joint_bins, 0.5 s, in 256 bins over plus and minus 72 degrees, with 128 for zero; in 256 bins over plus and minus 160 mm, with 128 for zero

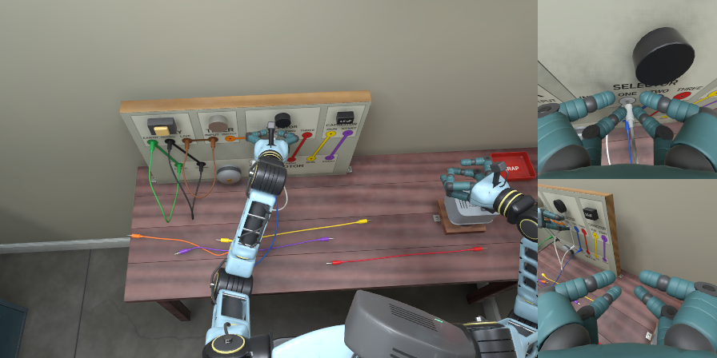R joints 6 44 30 134 76 -79 85, 470 -293 1139, 79 45 -42, 50 -87 0, 25, tips 19 -21 109, 19 21 110, -19 17 131, -19 -17 131. L joints 37 4 -19 108 2 -85 106, 633 121 1072, 84 -10 -53, -11 -99 0, 25, tips 19 20 109, 19 -21 109, -19 -8 130, -19 14 134. Torso joints 687. Base. Camera 29 167 1996, 46 -3 -89, -6 -100 0

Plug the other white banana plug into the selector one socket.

128 128 129 129 128 128 128 57 128 128 128 128 128 128 128 128 128 128 128 128 128 128 128 128 128 127 128 58 128 128 128 128 128 128 128 111 132 128 139 131 128 128 128 128
